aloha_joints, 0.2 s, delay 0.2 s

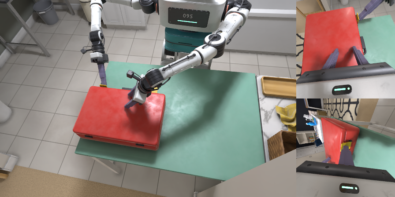R joints 67 97 -80 118 -87 24 -87, 501 -381 98, 74 33 -59, -61 -7 -79, 0. L joints 96 -14 -98 33 124 -64 -44, 583 -196 124, 6 -56 -82, -99 -11 0, 60. Torso joints 280. Base. Camera 979 109 932, -46 -23 -86, -29 95 -9
[1.675, -0.236, -1.713, 0.569, 2.167, -1.108, -0.761, 0.47, 1.168, 1.700, -1.391, 2.051, -1.517, 0.420, -1.519, 0.00, 0.280, 0.000, 0.000, 0.000]

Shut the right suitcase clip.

[1.656, -0.258, -1.725, 0.538, 2.158, -1.113, -0.771, 0.47, 1.160, 1.775, -1.395, 2.126, -1.498, 0.396, -1.529, 0.00, 0.280, 0.000, 0.000, 0.000]
